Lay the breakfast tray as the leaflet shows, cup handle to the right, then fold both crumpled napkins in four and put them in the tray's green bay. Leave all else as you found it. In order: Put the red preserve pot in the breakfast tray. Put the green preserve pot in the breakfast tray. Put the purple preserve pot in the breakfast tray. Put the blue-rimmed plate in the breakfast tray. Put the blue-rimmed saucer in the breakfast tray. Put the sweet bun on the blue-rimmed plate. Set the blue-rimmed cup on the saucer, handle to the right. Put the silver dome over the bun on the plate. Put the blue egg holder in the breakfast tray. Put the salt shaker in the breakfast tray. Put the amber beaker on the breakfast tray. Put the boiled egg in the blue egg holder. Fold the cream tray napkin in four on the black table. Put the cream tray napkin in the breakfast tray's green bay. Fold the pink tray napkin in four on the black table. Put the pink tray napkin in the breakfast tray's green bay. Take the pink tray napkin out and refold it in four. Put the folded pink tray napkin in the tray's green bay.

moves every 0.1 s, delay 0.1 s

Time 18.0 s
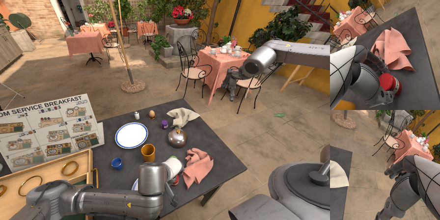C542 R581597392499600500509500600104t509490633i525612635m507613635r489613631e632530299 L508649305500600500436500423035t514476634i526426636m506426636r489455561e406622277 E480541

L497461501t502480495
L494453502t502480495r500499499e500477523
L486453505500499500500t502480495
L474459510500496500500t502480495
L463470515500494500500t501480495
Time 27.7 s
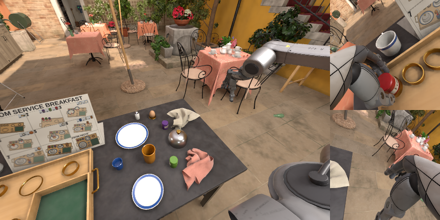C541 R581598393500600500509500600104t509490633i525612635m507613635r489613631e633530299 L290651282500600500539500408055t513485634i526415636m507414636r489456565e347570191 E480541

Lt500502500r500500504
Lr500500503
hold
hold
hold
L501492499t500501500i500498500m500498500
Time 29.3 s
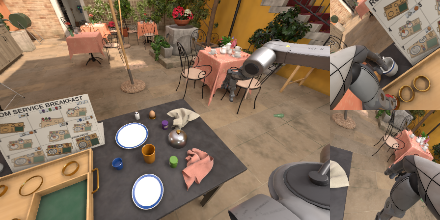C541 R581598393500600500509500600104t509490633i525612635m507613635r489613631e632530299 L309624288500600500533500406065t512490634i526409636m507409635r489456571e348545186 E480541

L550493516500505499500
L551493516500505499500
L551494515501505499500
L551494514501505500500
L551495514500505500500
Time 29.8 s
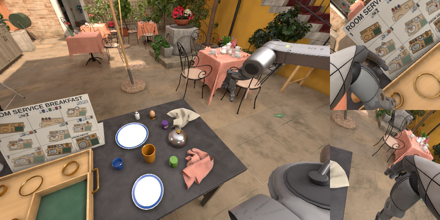C541 R581598393500600500509500600104t509490633i525612635m507613635r489613631e632530299 L335621296499600500525500403065t512490634i526409636m507409635r489456571e348546187 E480541

L551494515500505499500
L550495515500505499500
L550496514500505499500
L551497513500505499500
L551497513500507499500
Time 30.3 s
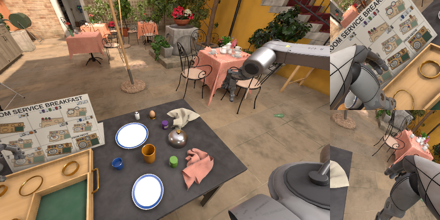C541 R581598393500600500509500600104t509490633i525612635m507613635r489613631e632530299 L364619305500600499516499401065t512490634i526409636m507409635r489456571e345559193 E480541

L551497512500509500500
L551497512500510500500
L551498512500510499500
L551498512501510499500
L551499511500509499500
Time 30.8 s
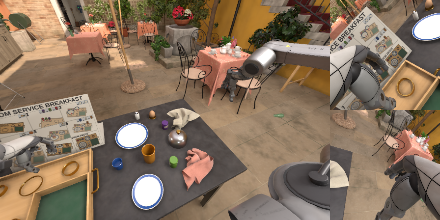C541 R581598392500600500509500600104t509490633i525612635m507613635r489613631e632530299 L390618311500600500499500400065t512490634i526409636m507409635r489456571e345574207 E480541

L551499511500509500500
L551499511500509500500
L551499511500509499500
L552499511500509499500
L551499511500509500500
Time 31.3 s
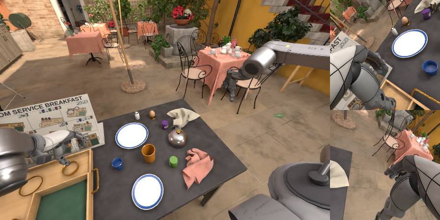C542 R581598392500600500509500600104t509490633i525612635m507613635r489613631e632530299 L414618317500600499485499401065t512490634i526409636m507409635r489456571e349587229 E480541

L551499511500509500500e520524548
L551500510501509499500
L551500510501510499500
L551500509500510499500
L551501508500510500500
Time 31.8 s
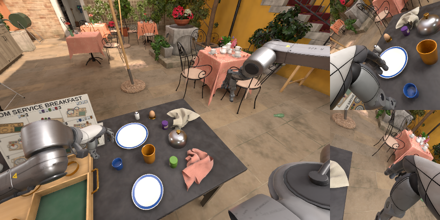C542 R581598392500600500509500600104t509490633i525612635m507613635r489613631e632530299 L440618323500600500469500405065t512490634i526409636m507409635r489456571e361597253 E480541

L551502507500510500500
L551502506500510499500
L551502505500509499500
L552503503501508499500
L552505501501507499500
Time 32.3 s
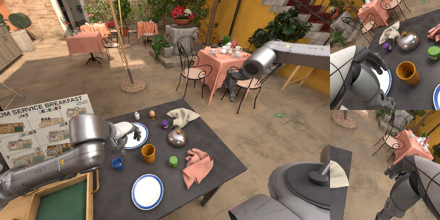C542 R581598392500600500509500600104t509490633i525612635m507613635r489613631e632530299 L467620326499600499453499412065t512490634i526409636m507409635r489456571e378602273 E480541

L551506500501507499500
L551507498500507500500
L551508497500508500500
L551509496500508499500
L549511495501508499500
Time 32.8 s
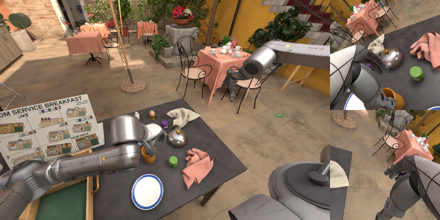C542 R581598392500600500509500600104t509490633i525612635m507613635r489613631e632530298 L493624326499600499442499418065t512490634i526409636m507409635r489456571e398606286 E480541

L543520495501507499500
L534530496501506499500
L519536497
L506535498
L499528499e497511490
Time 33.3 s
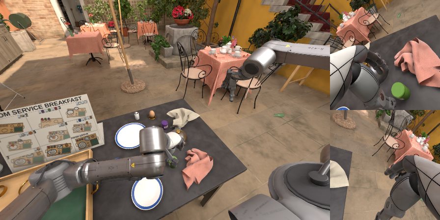C542 R581598392499600500509500600104t509490633i525612635m507613635r489613631e632530299 L508640325499600500436499423065t512490634i526409636m507409635r489456571e409613286 E480541

L498519499e497506493
L499510499
hold
hold
hold
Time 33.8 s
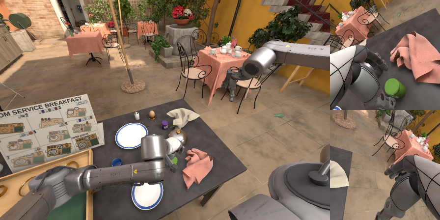C542 R581598392499600500509500600104t509490633i525612635m507613635r489613631e632530299 L508644325500600500436500423065t512490634i526409636m507409635r489456571e408615283 E480541

hold
hold
L498499498
L498500498
hold
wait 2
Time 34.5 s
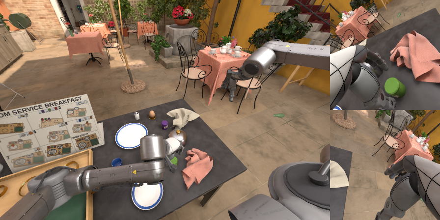C542 R581598392499600500509500600104t509490633i525612635m507613635r489613631e632530299 L508645325500600500436500423065t512490634i526409636m507409635r489456571e408616283 E480541

L499507499
L499516499
L499521499500501500500
L500519499
L500512499
hold
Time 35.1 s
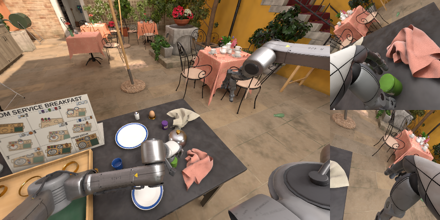C542 R581598392499600500509500600104t509490633i525612635m507613635r489613631e632530299 L508653325500600500435500424065t512490634i526409636m507409635r489456571e408619280 E480541

L499500499
L499499498
Lt500498500i499501500m500502500
Lt501495500i499505500m500505500
hold
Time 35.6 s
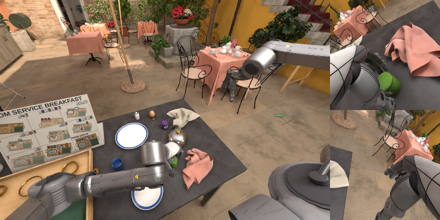C542 R581598392499600500509500600104t509490633i525612635m507613635r489613631e632530299 L508653325500600500435500424062t512488634i525410636m507411635r489456571e408619280 E480541

Lt501495500i500504500m500505500
Lt501496500i500505500m500505500
Lt501496500i500505500m500505500
Lt501496500i500505500m500505500
Lt501496500i500505500m500505500
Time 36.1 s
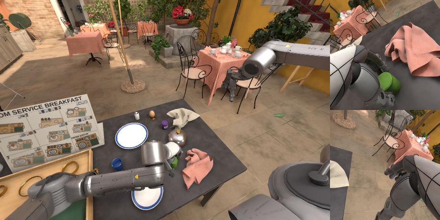C542 R581598392499600500509500600104t509490633i525612635m507613635r489613631e632530299 L508653325500600500435500424047t513481634i525418636m507418635r489456571e408619280 E480541

Li500506500m500505500
Lt501496500i500506500m500505500
Li500506500m500506500
Lt501496500i500506500m500506500
Li500503499m500502499
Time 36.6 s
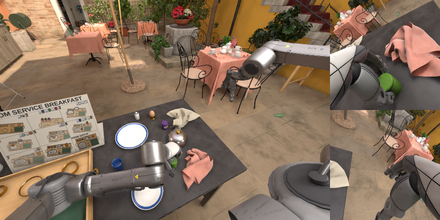C542 R581598392499600500509500600104t509490633i525612635m507613635r489613631e632530299 L508653325500600500435500424038t514478634i525425636m507424636r489456571e408619280 E480541

Lt501488498i500505498m500504498r500500498
Lt502480495i499508497m499507496r500500497
Lt502479495i499509498m499508497r500500497
Lt502479495i499511498m500510497r500500497
Lt501480495m500510497r500500497
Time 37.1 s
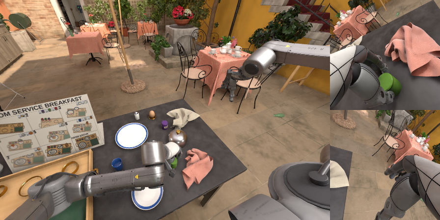C542 R581598392499600500509500600104t509490633i525612635m507613635r489613631e632530299 L508653325500600500435500424035t514476634i526425635m506425635r489456568e408619280 E480541

Lt501480495r500500497
Lt501480495i498511497r500499497
Lt501480495r500499497
L500498499t501480495r500499497
L500493499t501480495r500499497
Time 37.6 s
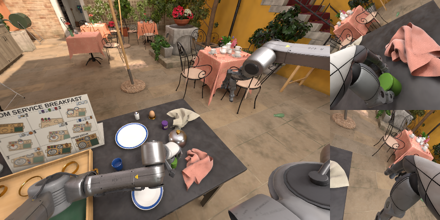C542 R581598392499600500509500600104t509490633i525612635m507613635r489613631e632530299 L508653325500600500435500424035t514476634i526426635m507425635r489455563e408619280 E480541

L499485499t501480495
L499475499t501480495r500499498
L499466500t501480495r500499499
L499456500t501480495
L497451500500499500500t501480495
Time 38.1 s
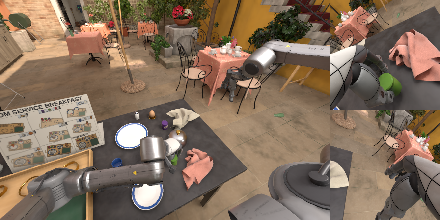C542 R581598392499600500509500600104t509490633i525612635m507613635r489613631e632530299 L508642325500600500435500424035t514476634i526426635m507425635r489454560e408614285 E480541

L486452500500497500500t501480495e493475517
L474458501500495500500t501480495
L460471503500494500500t501480495
L452483504499492501500t501480495
L447490504499491501500t501480495
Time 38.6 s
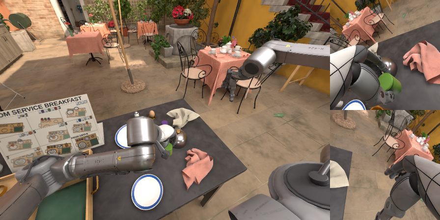C542 R581598392499600500509500600104t509490633i525612635m507613635r489613631e631530298 L496622326501600500441501419035t514476634i526426635m507425635r489453560e397605286 E480541

L447490504500491500500t501480495
L447491503500491500500t501480495
L448493502500492501500t501480495
L448494500500492501500t501480495
L447495498500493501500t501480495
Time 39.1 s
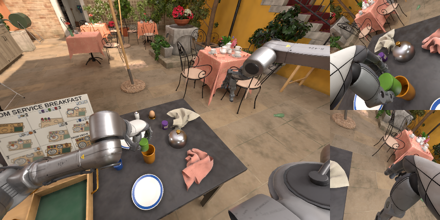C542 R581598392499600500509500600104t509490633i525612635m507613635r489613631e632530298 L466618328500600500455500411035t514476634i526426635m507425635r489453560e379602274 E480541

L447495495500493500500t501480495
L447497494500493500500t501480495
L448498492500491501500t501480495m500509497
L448498491499489501500t501480495
L448499489499489500500t501480495
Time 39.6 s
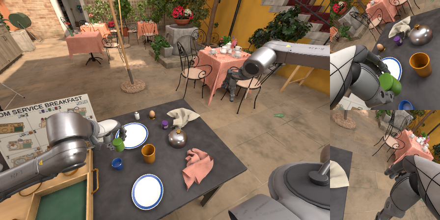C542 R581598392499600500509500600104t509490633i525612635m507613635r489613631e632530299 L442617326500600500467500406035t514476634i526426635m507425635r489453560e362597255 E480541

L448500488500489500500t501480495
L448501486500490501500t501480495
L449501485500490501500t501480495
L449502485500491501500t501480495
L449502485500491500500t501480495e484480454
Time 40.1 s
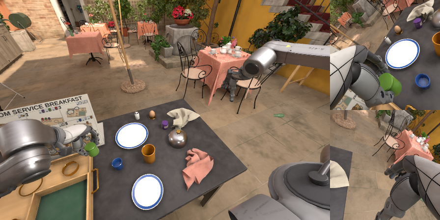C542 R581598392499600500509500600104t509490633i525612635m507613635r489613631e632530299 L416617320500600500485500401035t514476634i526426635m507425635r489453560e351591232 E480541

L449502485500491500500t501480495e486477455
L449502485500491501500t501480495
L449502485500491501500t501480495
L449502485500491500500t501480495
L449502485500491500500t501480495
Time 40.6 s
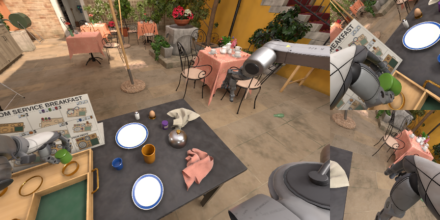C542 R581598392499600500509500600104t509490633i525612635m507613635r489613631e632530299 L390619313500600500501500400035t514476634i526426635m507425635r489453560e346579209 E480541

L449502485500491501500t501480495
L449502485500491501500t501480495
L449502485500491500500t501480495
L450502485500490500500t501480495
L450502485500490501500t501480495
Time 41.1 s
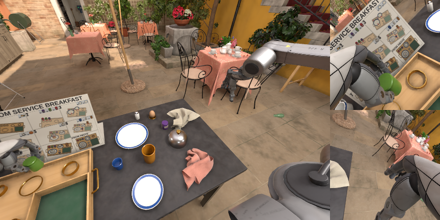C541 R581598392499600500509500600104t509490633i525612635m507613635r489613631e632530299 L364620306501600500516500401035t514476634i526426635m507425635r489453560e346566194 E480541

L450503484500489501500t501480495
L450503484500488501500t501480495
L450505484500490501500t501480495
L450506484500494501500t501480495
L450507484500497501500t501480495
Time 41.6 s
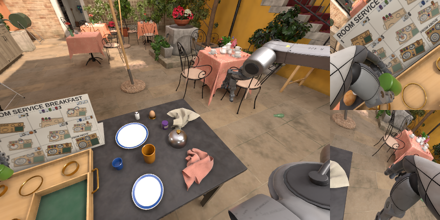C541 R581598393499600500509500600104t509490633i525612635m507613635r489613631e632530299 L338623299500600500534500406035t514476634i526426635m507425635r489453560e347558187 E480541

L452509484500498501500t501480495
L453511483500498500500t501480495
L453514482500497500500t501480495
L455518483t501480495
L461523485500498501500t501480495
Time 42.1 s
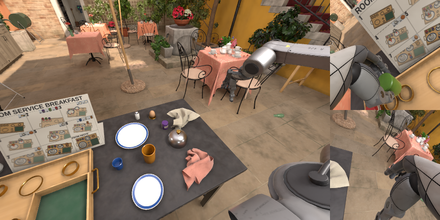C541 R581598393499600500509500600104t509490633i525612635m507613635r489613631e632530299 L311630290501600499538499407035t514476634i526426635m507425635r489453560e347557186 E480541

L474528490t501480495
L488532495500499501500t501480495
L498527498t501480495
L501518499t501480495
L501508499t501480495
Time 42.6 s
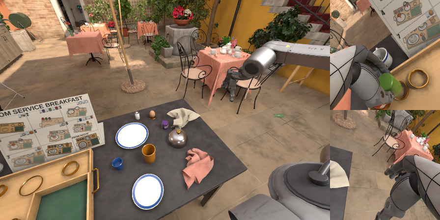C541 R581597392500600500509500600104t509490633i525612635m507613635r489613631e633530299 L303643288501600500539499408035t514476634i526426635m507425635r489453560e348568187 E480541

Lt501480495
Lt501480495
Lt501480495
Lt501480495
Lt501480495
L502498500t501480495
Lt501480495
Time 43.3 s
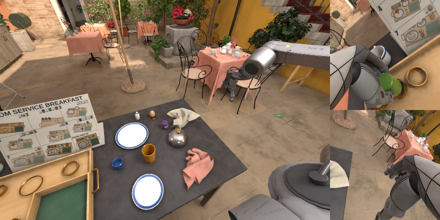C541 R581597393500600500509500600104t509490633i525612635m507613635r489613631e633530299 L303645288500600500539500408035t514476634i526426635m507425635r489453560e348569187 E480541

Lt501480495
L501499499t501480495i498512497
Lt501480495
Lt501480495
L501499499t501480495
L501500499t501480495
L501502499t501480495m500509498
L500504499t500480495
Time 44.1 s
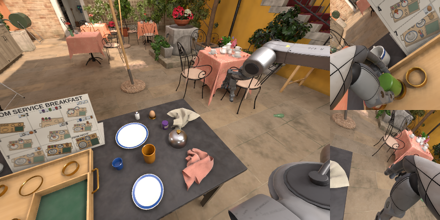C541 R581597393500600500509500600104t509490633i525612635m507613635r489613631e632530299 L304646288500600500539500408035t514476634i526426635m507425635r489453560e348570187 E480541

L500504499t500480495
L501505499t500480495m500509497
L501505499t500480495
L501505499t500480495
L501505499t500480495
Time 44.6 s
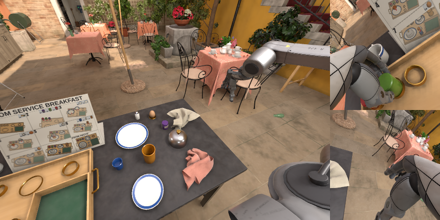C541 R581597393500600500509500600104t509490633i525612635m507613635r489613631e632530299 L304649288500600500539500408035t514476634i526426635m507425636r489453560e348572188 E480541

L501505499t500480495
L501505499t500480495
L501503499t500480495
L501502499501500500500t500480495
L501501499t500480495i498511497
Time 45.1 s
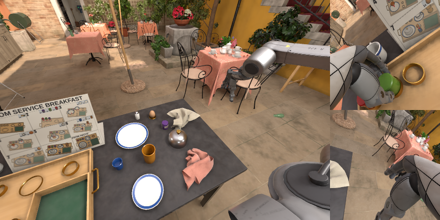C541 R581597393500600500509500600104t509490633i525612635m507613635r489613631e632530299 L304651288500600500539500408035t514477634i525426635m507425636r489453560e348574188 E480541

Lt500480495
L500501499t500480495
Lt500480495
L500499499t500479495
Lt500479495
Lt500479495
L501499499t500479495
Lt500479495
Lt500479495
Lt500483497i499509498m500507498
Lt500494499i500503499m500503499
Lt500501500i500499500m500499500
hold
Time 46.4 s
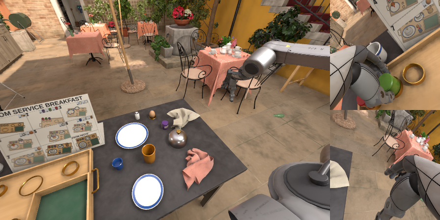C541 R581598393500600500509500600104t509490633i525612635m507613635r489613631e632530299 L304651288500600500539500408038t514478634i525424635m507424636r489453560e348574188 E480541

Lt500501500i500499500m500499500
hold
Lt500502500i500497500m500497500
Lt499506500i500492500m500492500r500501503
Lt498509500i500490500m500488500r500502506
Lt499509500i500490500m500489500r500503507
Lt499505500r500502507
Lt500501500m500498500r500501505
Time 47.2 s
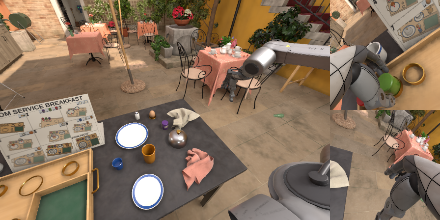C541 R581597393500600500509500600104t509490633i525612635m507613635r489613631e632530299 L304651288500600500539500408060t512488634i525413636m507411636r489456566e348574188 E480541

Lr500500504
Li500499500
hold
hold
L500493499t500502500i500498500m500498500
L501485499
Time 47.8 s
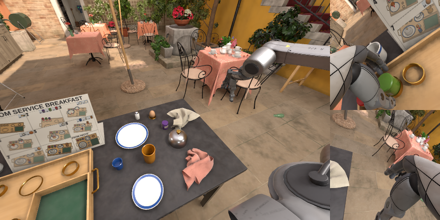C541 R581597393500600500509500600104t509490633i525612635m507613635r489613631e633530299 L304649288500600501539500408063t512488634i526410636m507409636r489456571e348573188 E480541

L501474499
L502465499
L506457502
L513454505499501500500
L526460511499503500500
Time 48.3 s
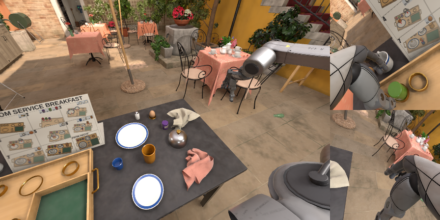C541 R581597393500600500509500600104t509490633i525612635m507613635r489613631e633530299 L306632289500600500539500408065t512490634i526409636m507408636r489456571e347560186 E480541

L537472517499505500500
L545483521500506500500
L547489522500506499500
L548492522500505499500
L548492522500505500500
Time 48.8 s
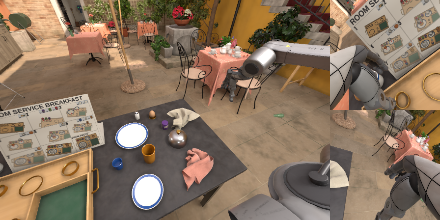C541 R581598393500600500509500600104t509490633i525612635m507613635r489613631e632530299 L328623299499600499530500405065t512490634i526409636m507408636r489456571e347558188 E480541

L548493522501505500500
L549493523501505499500
L548494523500505499500
L548495523500505499500
L548495523500505499500
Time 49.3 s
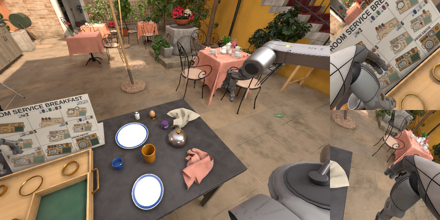C541 R581598393500600500509500600104t509490633i525612635m507613635r489613631e632530299 L352620312499600500522500402065t512490634i526409636m507408636r489456571e345570199 E480541

L548495522500505500500
L548496522500506500500
L548497523501507500500
L548497523501507499500
L548498523500508499500
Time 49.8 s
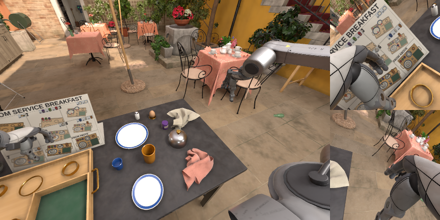C541 R581598392500600500509500600104t509490633i525612635m507613635r489613631e632530299 L377619324499600500512500401065t512490634i526409636m507408636r489456571e346582217 E480541

L547498523500508500500
L548499523500508500500
L548499523500507499500
L547499523500507499500
L547499523501507500500
